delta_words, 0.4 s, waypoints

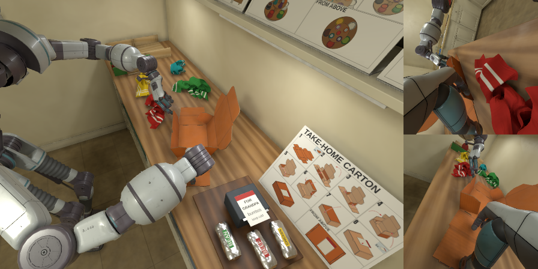R -27 776 557, 0 100 0, -4 0 100, 49, tips 21 10 153, 21 104 154, 8 54 87. L -161 750 979, 57 82 7, -7 -4 100, 50, tips 21 -10 154, 21 -106 155, 9 -54 93. Base. Camera 1659, 1 70 71, 100 -2 0

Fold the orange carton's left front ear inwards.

R down 28 near 2 tipnear 1 close 15t500503501i500498500m500501497 L right 4 down 2 near 1 tipaway 0 open 1t500500500i500500500m500500500 B500500500
